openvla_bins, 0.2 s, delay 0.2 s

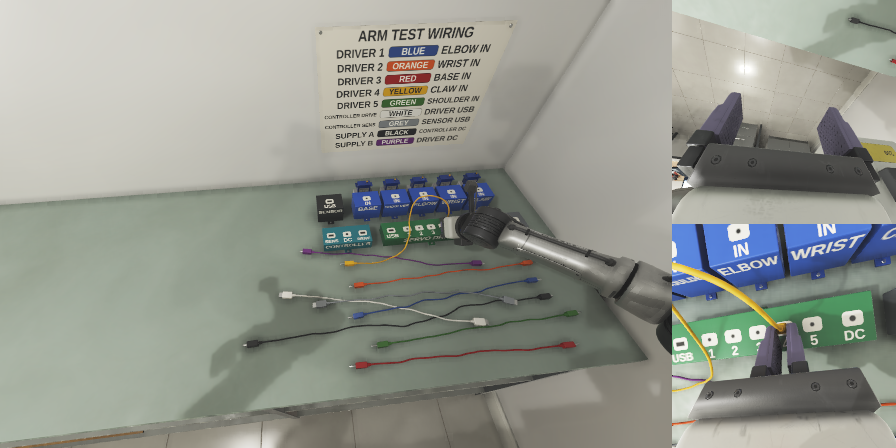R 318 5 748, -7 -2 100, 99 -8 7, 11. L -386 148 206, 0 62 79, 98 -14 11, 94. Base. Head -10 52. Camera 1472, 0 -62 -79

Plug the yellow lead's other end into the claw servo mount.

128 128 128 128 128 128 59 128 128 128 128 128 128 255 128 128 128 128 128
